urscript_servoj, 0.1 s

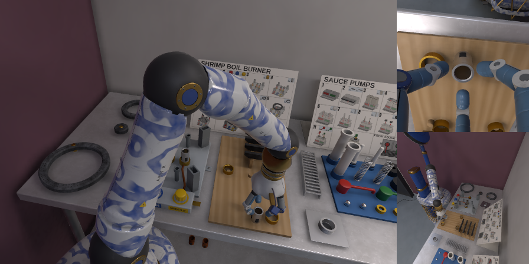R joints 32 18 -20 116 8 48 -122, 317 -299 73, -1 0 -100, 41 91 0, 39, tips 0 -28 147, 24 14 146, -24 14 146. Torso joints 448. Base. Camera -159 -168 701, 77 11 -62, 18 -98 6
servoj([0.5621, 0.3141, -0.3432, 2.0240, 0.1340, 0.8297, -2.1341])
rq_move(185)
set_thumb([0.000, -0.028, 0.147])
set_index([0.024, 0.014, 0.146])
set_middle([-0.024, 0.014, 0.146])
set_torso([0.448])
set_base([0.000, 0.000, 0.0000])

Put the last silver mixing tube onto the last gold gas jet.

servoj([0.5698, 0.3449, -0.3330, 2.0436, 0.1500, 0.7778, -2.1453])
set_index([0.023, 0.013, 0.146])
